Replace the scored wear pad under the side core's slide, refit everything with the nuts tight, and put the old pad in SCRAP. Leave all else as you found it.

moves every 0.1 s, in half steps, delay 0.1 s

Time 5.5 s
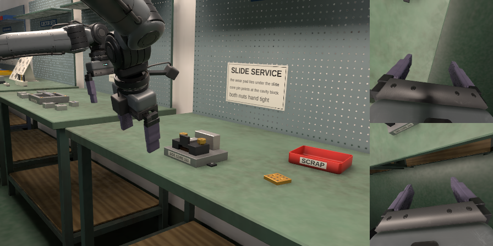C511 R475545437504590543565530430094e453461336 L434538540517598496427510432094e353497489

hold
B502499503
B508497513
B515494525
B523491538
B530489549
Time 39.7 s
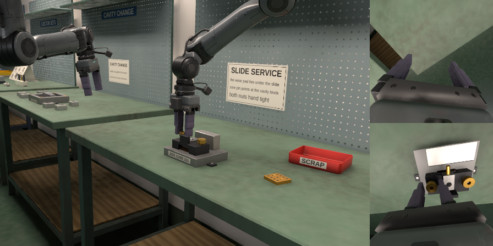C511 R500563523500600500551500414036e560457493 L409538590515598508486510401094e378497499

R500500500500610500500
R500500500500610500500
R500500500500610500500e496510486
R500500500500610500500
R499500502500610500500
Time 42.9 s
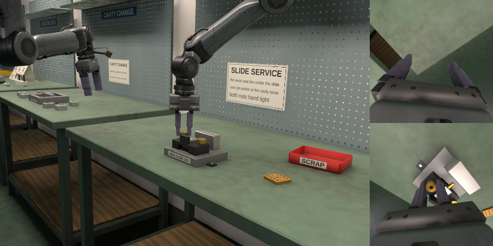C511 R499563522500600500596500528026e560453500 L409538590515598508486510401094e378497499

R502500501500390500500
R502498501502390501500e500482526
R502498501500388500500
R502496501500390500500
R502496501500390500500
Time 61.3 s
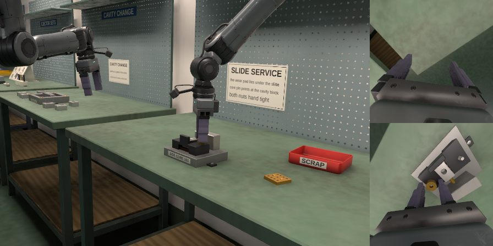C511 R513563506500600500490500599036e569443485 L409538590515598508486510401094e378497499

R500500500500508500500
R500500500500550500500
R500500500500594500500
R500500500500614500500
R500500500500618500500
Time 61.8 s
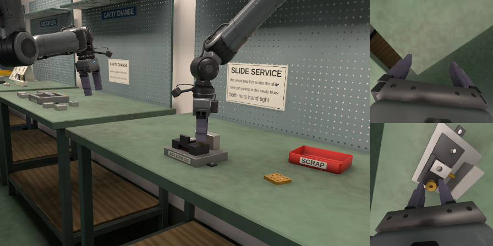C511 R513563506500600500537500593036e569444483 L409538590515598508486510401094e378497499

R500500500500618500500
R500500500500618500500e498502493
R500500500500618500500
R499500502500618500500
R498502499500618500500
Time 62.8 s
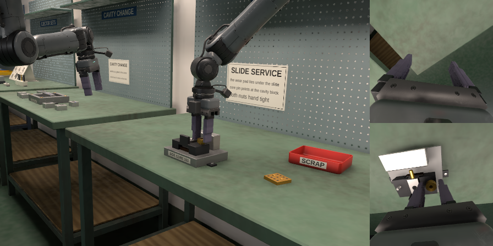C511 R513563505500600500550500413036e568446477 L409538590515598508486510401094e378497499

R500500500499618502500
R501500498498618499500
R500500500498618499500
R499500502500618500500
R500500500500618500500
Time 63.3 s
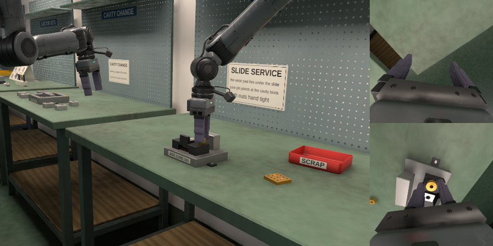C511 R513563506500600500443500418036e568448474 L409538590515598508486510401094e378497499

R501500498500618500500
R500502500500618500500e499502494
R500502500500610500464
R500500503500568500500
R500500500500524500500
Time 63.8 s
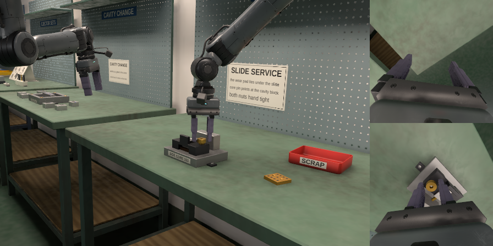C511 R513563506500600500400500508036e567449472 L409538590515598508486510401094e378497499

hold
hold
hold
R500500500500492500500
R500500500500450500500
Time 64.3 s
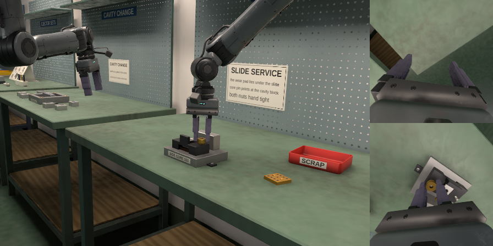C511 R513563506500600500401500512026e567449472 L409538590515598508486510401094e378497499

R500500500500406500500
R500500500500386500500
R500500500500382500500
R500498500500380500500
R500498500500380500500e503492515
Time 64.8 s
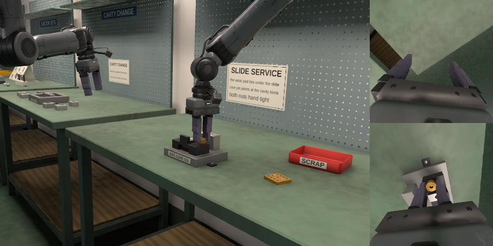C511 R513563506500600500430500428026e568448474 L409538590515598508486510401094e378497499

R500498500500382500500
R500498500500382500500
R500498500500382500500
R500498500500382500500
R500498500500382500500
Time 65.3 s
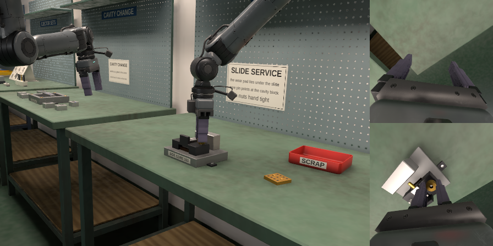C511 R513563506500600500535500406026e568447477 L409538590515598508486510401094e378497499

R500498500500382500500
R500498500500382500500e503492515
R500498500500382500500
R500498500500382500500
R500498500500382500500
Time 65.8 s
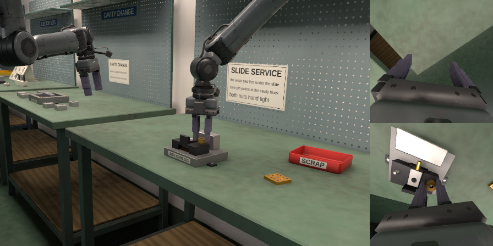C511 R513563505500600500600500490026e569445480 L409538590515598508486510401094e378497499

R500498500500380500500
R500498500500380500500
R500498500500382500500e502492517
R500498500500382500500
R500498500500382500500
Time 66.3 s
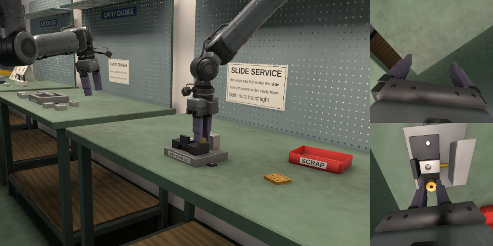C511 R513563506500600500552500586026e569444483 L409538590515598508486510401094e378497499

R500498500500390500500
R500498500500432500500
hold
R500500500500496500500
hold
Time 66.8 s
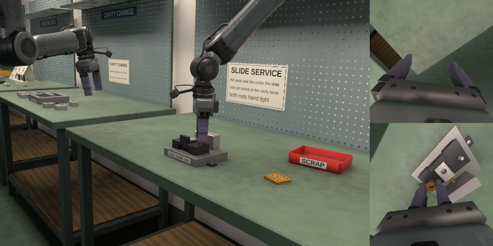C511 R513563506500600500490500600026e569443485 L409538590515598508486510401094e378497499

hold
R500500500500500500510
hold
hold
hold
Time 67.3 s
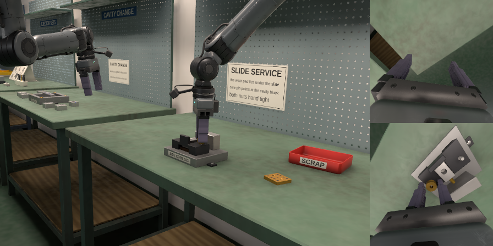C511 R513563506500600500490500599036e569443485 L409538590515598508486510401094e378497499

R500500500500510500500
R500500500500550500500
R500500500500594500500
R501500498500614500500
R500500500500618500500
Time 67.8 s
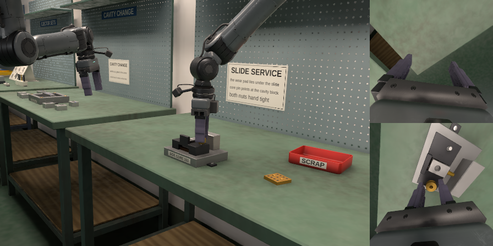C511 R513563506500600500547500588036e569444482 L409538590515598508486510401094e378497499

R500500500500618500500e499502494
R500500500500618500500
R499500502500618500500
R498500499500618500500
R500500500500618500500
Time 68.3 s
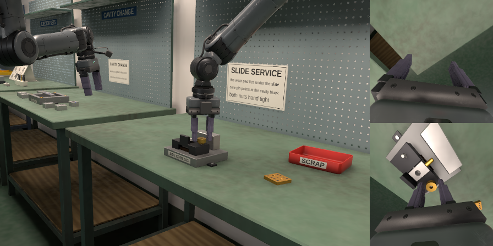C511 R513563506500600500600500496036e568445480 L409538590515598508486510401094e378497499

R500500500500618500500
R500500500500618500500
R500500500500618500500
R500500500500618500500e499502494
R500500500500618500500
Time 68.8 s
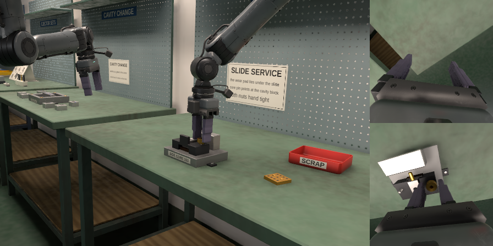C511 R513563506500600500539500408036e568446477 L409538590515598508486510401094e378497499

R500500500500618500500
R500502497500618500500
R500500500500618500500
R500500500500618500500
R500500500500618500500e498504496
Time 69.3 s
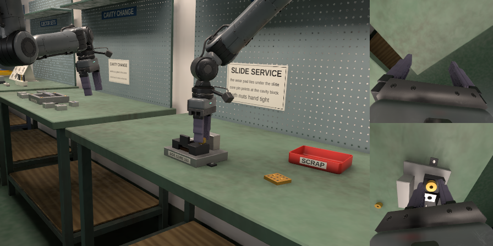C511 R513563506500600500434500424036e567448473 L409538590515598508486510401094e378497499

R500500500500618500500
R500500503500618500500
R500500500499610502464
R498500499500568500500
R500500500500524500500
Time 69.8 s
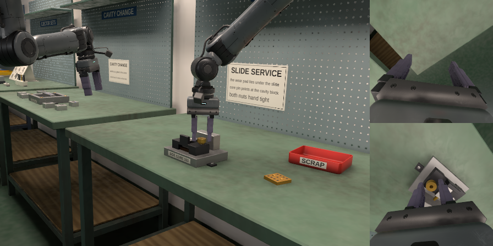C511 R513563505500600500401500511036e567449471 L409538590515598508486510401094e378497499

hold
hold
hold
R500500500500492500500
R500500500500450500500
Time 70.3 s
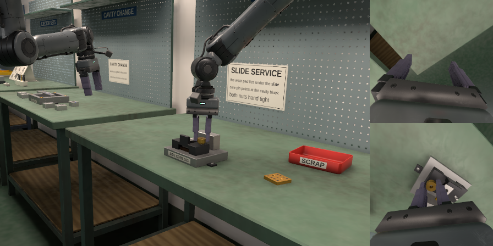C511 R513563506500600500400500510025e567449471 L409538590515598508486510401094e378497499

R500500500500406500500
R500500500500386500500
R501500498500382500500e504492514
R501500498500382500500
R501500498500382500500
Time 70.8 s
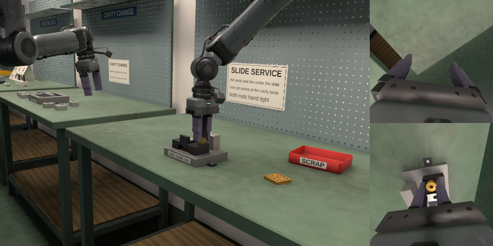C511 R513563506500600500439500421025e568448474 L409538590515598508486510401094e378497499

R501500498500382500500
R500500500500382500500
R500500500500382500500
R502500501500382500500e504492514
R502500501502380501500
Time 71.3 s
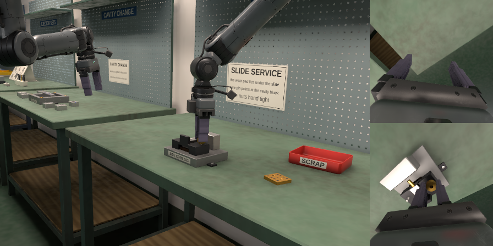C511 R513563506500600500545500411025e568446477 L409538590515598508486510401094e378497499

R502500501502382501500
R502500501500382500500
R502500501500382500500
R502500501502382501500
R502500501502382501500e502492517
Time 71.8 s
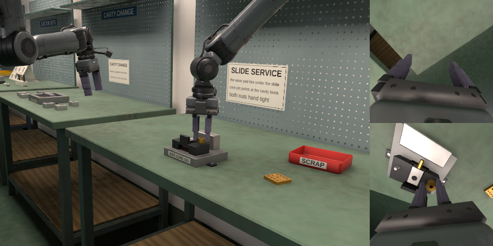C511 R513563505500600500600500502025e568445479 L409538590515598508486510401094e378497499

R499500502502382501500
R499500502500382500500
R499500502500382500500
R499500502500382500500
R499500502500380500500
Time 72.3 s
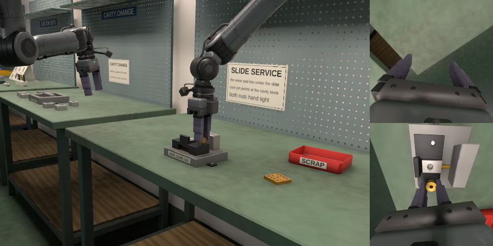C511 R513563506500600500542500591025e569444483 L409538590515598508486510401094e378497499

R499500502500390500500
R499500502500432500500
R500500500499476502500
hold
R500500500500500500500
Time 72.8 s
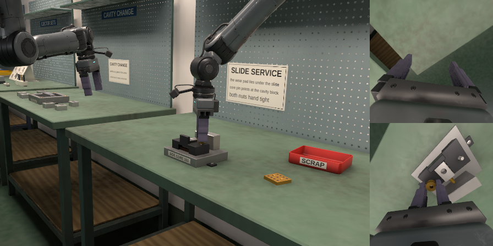C511 R513563506500600500490500599025e569443485 L409538590515598508486510401094e378497499

hold
hold
R500500500500500500511
hold
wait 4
R498500499500508500500
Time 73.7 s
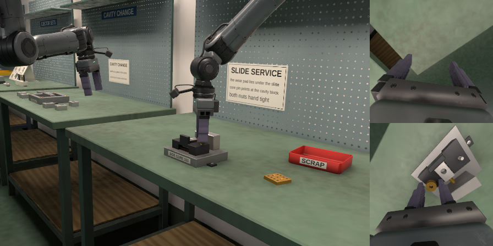C511 R513563506500600500490500599036e569443484 L409538590515598508486510401094e378497499

R498500499500550500500
R500500500500594500500
R502500501500614500500e499502494
R502500501500618500500
R499500502500618500500
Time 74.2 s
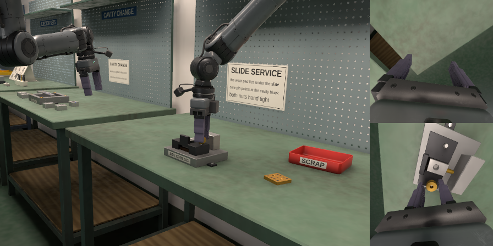C511 R513563506500600500556500583036e569444483 L409538590515598508486510401094e378497499

R498502499500618500500
R500500500500618500500
R502500501500618500500
R500500500500618500500
R500500500500618500500
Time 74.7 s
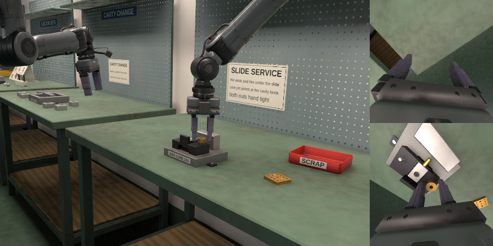C511 R513563506500600500599500485036e569445479 L409538590515598508486510401094e378497499

R500500500500618500500
R500500500500618500500e498504496
R500500500500618500500
R499500502500618500500
R498500499497618500500
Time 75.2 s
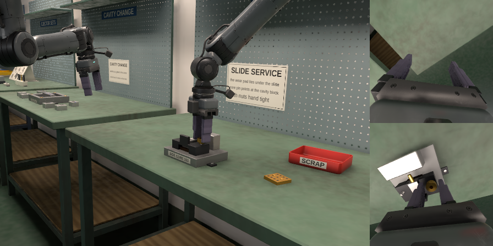C511 R513563506500600501529501404036e568447476 L409538590515598508486510401094e378497499

R500500500499618502500
R500500500500618500500
R501500498500618500500
R500502500500620500500e498502496
R500502500498618499500
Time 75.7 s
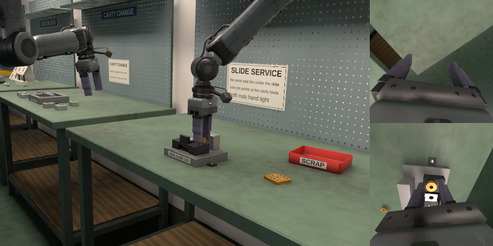C511 R513563505500600500427500432036e568448473 L409538590515598508486510401094e378497499

R500500503500618500500
R498500499500610500464
R501500498500568500500
R500500500500524500500
hold
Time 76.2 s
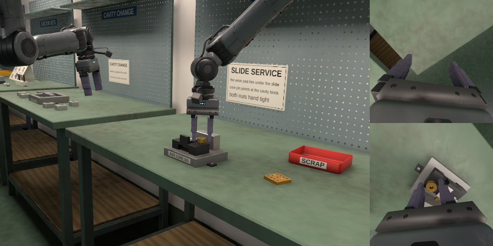C511 R513563505500600500401500512028e567449471 L409538590515598508486510401094e378497499

hold
hold
R500500500500492500500
R500500500500450500500
R500500500500406500500
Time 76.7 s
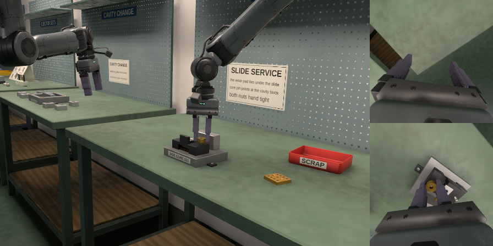C511 R513563506500600500400500496026e567449472 L409538590515598508486510401094e378497499

R500500500500386500500
R500500500500382500500
R500500500500382500500e504492517
R500500500500382500500
R500500500500382500500
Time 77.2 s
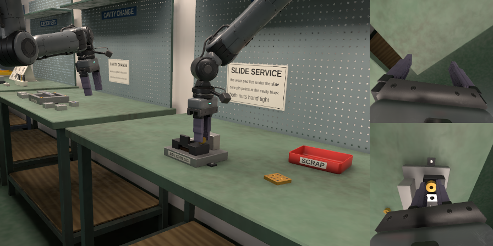C511 R513563506500600500459500409026e568447475 L409538590515598508486510401094e378497499

R500500500500382500500
R500500500500382500500
R500500500500382500500
R500500500500382500500
R500500500500382500500
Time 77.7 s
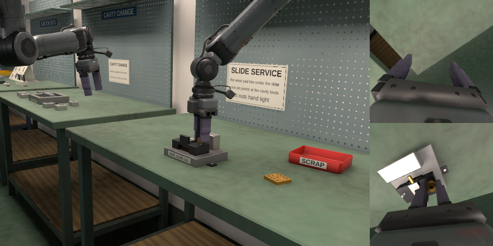C511 R513563506500600500564500423026e568446477 L409538590515598508486510401094e378497499

R500500500500382500500e503492515
R500500500500382500500
R500500500500382500500
R500500500500382500500
R500500500500382500500
